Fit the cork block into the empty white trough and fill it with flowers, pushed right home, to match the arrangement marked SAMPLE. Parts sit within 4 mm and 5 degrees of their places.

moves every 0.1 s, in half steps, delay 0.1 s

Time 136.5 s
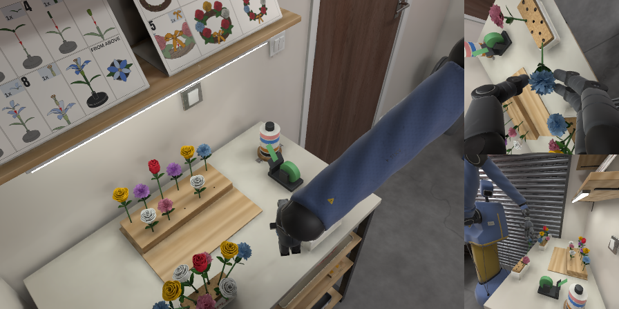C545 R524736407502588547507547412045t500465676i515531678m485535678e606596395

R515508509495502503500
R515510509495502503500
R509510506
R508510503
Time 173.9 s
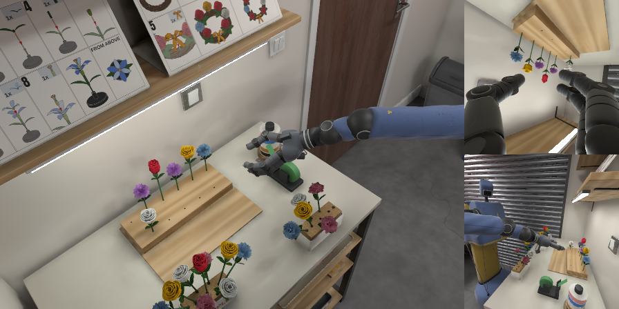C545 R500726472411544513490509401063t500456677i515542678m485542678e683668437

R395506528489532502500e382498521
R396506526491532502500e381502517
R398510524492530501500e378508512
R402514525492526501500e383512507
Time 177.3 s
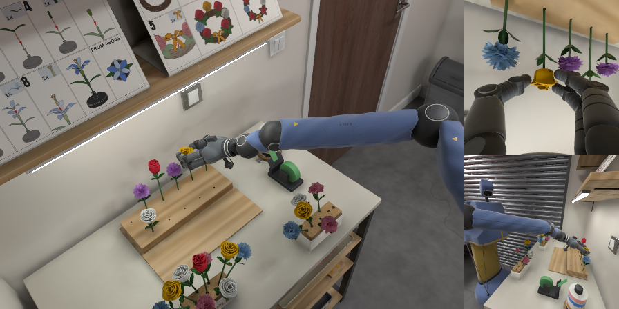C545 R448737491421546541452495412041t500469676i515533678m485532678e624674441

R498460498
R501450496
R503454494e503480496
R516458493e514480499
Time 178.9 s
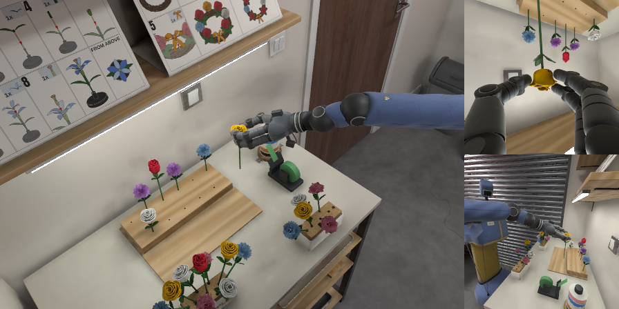C545 R499704478412538528465488407039t500469676i515531678m485531678e683664436

R601466472496488509500e611526461
R599470471496486509500e605528458
R600472474497486508500e604532454
R600476474497488508500e596532451
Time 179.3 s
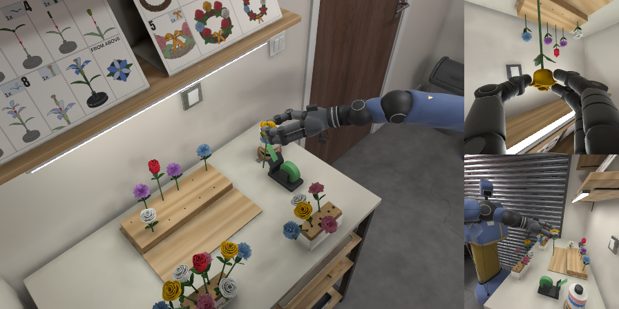C545 R522697473407532519474484405039t500469676i515531678m485531678e707669427

R603480472497488508500e600538445
R601482472497486508500e592538444
R605486472497486508500e591536437
R603496472497488508500e587540435
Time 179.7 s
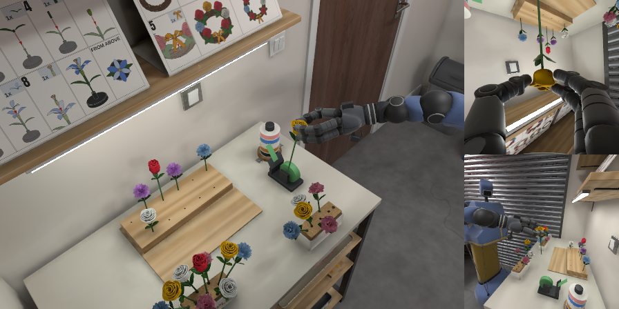C545 R544692467404527511483480403039t500469676i515531678m485531678e728676415

R603504470497488508500e582540432
R601518470497490508500
R595532469499490506500
R577554469499492504500
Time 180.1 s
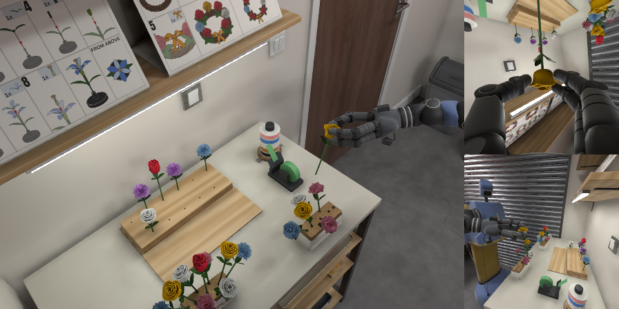C545 R567694461403522504491477403039t500469676i515531678m485531678e747684400

R556576470497492504500
R529588473
R506588477
R493568480
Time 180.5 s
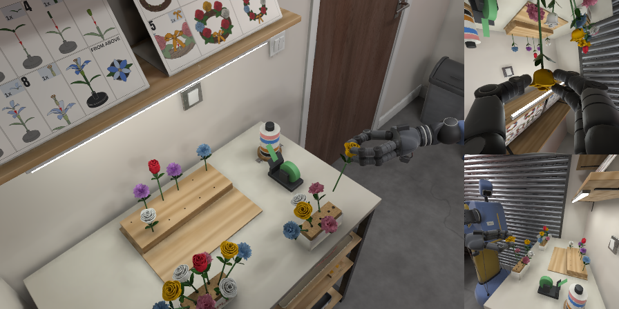C545 R580709455402519499496476403039t500469676i515531678m485531678e756691390

R490540486
R494518491
R499504496i500490497
hold
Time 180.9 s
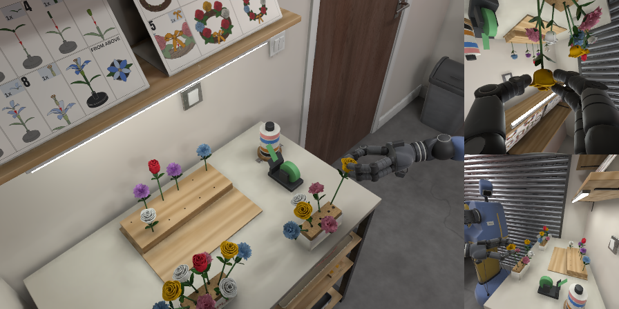C545 R579720452402519499497476403039t500469676i515531678m485531678e756693390

hold
hold
R498500498496500501500
R498504498493498503500
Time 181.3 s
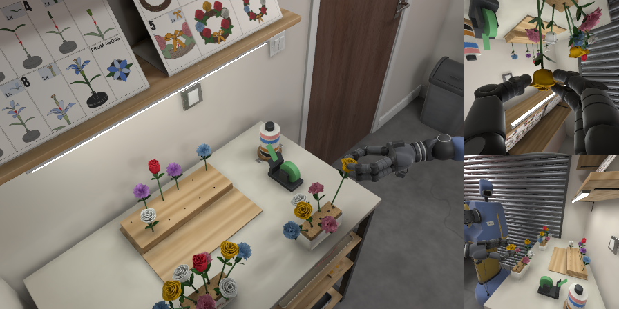C545 R579720453402520499497476403039t500469676i515531678m485531678e756693390

R498504500491498504500
R498504500491498504500
R498504498491498504500
R498504498491498502500
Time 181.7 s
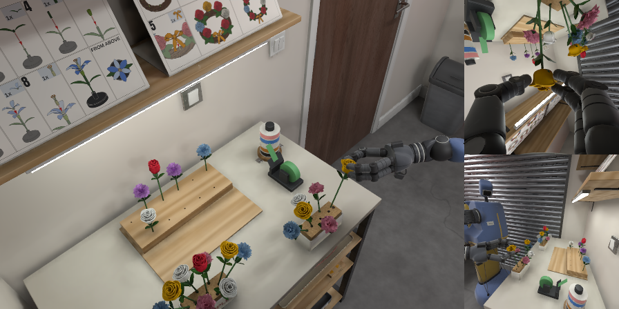C545 R579722453401517496499470405039t500469676i515531678m485531678e756694391

R496508497496500501500
R495510495
R495514493
R493516493
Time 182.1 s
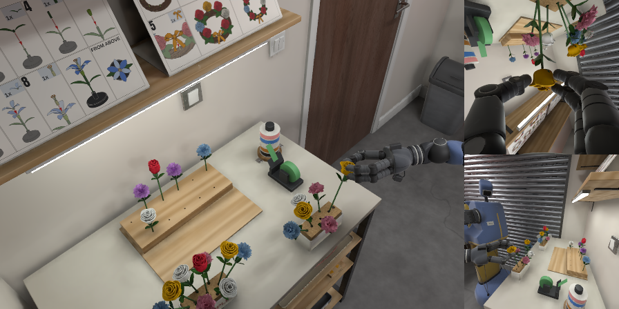C545 R579724453401515495500466406039t500469676i515531678m485531678e755694391

R493520493
R494520491
R494516491
R495514493
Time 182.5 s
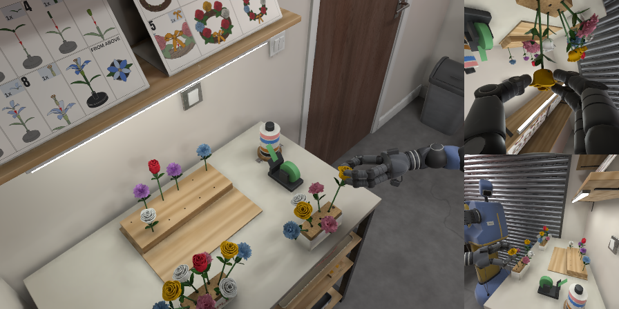C545 R577729452401515495500466406039t500469676i515531678m485531678e754695392

R497510495
R497506495
hold
hold
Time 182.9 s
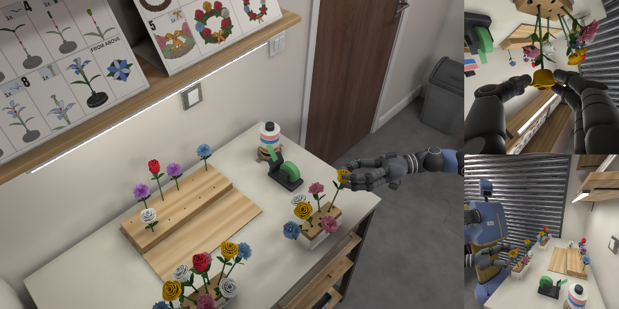C545 R577732451401515495500466406039t500469676i515531678m485531678e754695393

hold
Rt500505499i500495499m500495499
R501500496t500499500i500499500m500499500
Rt500499500i500502500m500502500
Rt500498500i500503500m500503500
R498498498t500497500i500504500m500504500
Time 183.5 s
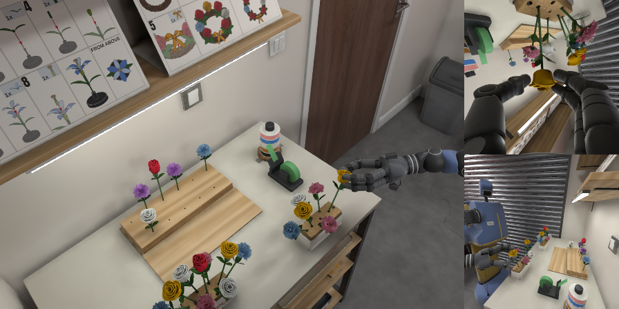C545 R577732451401515495500466406042t500468677i515532678m485532678e754695393

R500496498t500491500i500508500m500508500
R517492497m500509500
R533488498m500505500
R536484501i500502500
